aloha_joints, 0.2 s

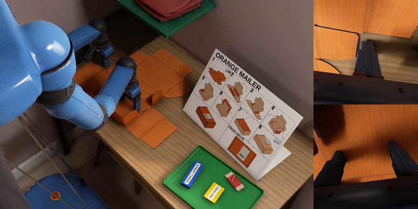R joints -31 19 63 0 -82 27, 479 20 15, 1 0 -100, -6 100 0, 80. L joints 6 17 67 0 -79 -3, 549 265 21, 9 0 -100, -5 100 0, 0. Torso joints 734. Base. Camera -181 -870 1381, 42 46 -78, 74 -68 0
[0.109, 0.297, 1.171, 0.006, -1.380, -0.057, 0.00, -0.534, 0.336, 1.096, -0.003, -1.428, 0.474, 0.85, 0.734, 0.000, 0.000, 0.000]

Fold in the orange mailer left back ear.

[0.103, 0.307, 1.128, 0.005, -1.349, -0.051, 0.00, -0.535, 0.339, 1.066, -0.003, -1.403, 0.476, 0.85, 0.733, 0.000, 0.000, 0.000]
